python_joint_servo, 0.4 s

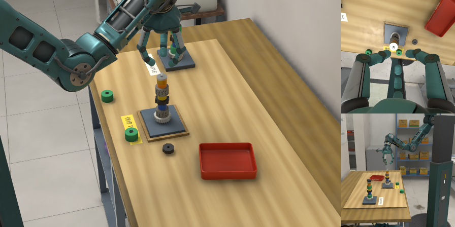R joints -82 33 89 27 -91 143, 99 509 242, 0 -1 -100, 60 -80 1, 40, tips 0 -28 153, 25 14 152, -24 14 152. Torso joints 817. Base. Camera 878 -333 962, -52 59 -62, 75 67 0
arm.servo_j([-1.435, 0.580, 1.548, 0.467, -1.594, 2.504])
arm.gripper.move(0.040)
arm.move_thumb(0.000, -0.028, 0.153)
arm.move_index(0.025, 0.014, 0.152)
arm.move_middle(-0.024, 0.014, 0.152)
torso.move(0.817)
base.move(0.000, 0.000, 0.000)

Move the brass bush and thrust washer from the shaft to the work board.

arm.servo_j([-1.463, 0.549, 1.384, 0.462, -1.405, 2.439])
arm.gripper.move(0.031)
arm.move_thumb(0.000, -0.025, 0.152)
arm.move_index(0.022, 0.012, 0.151)
arm.move_middle(-0.021, 0.012, 0.151)
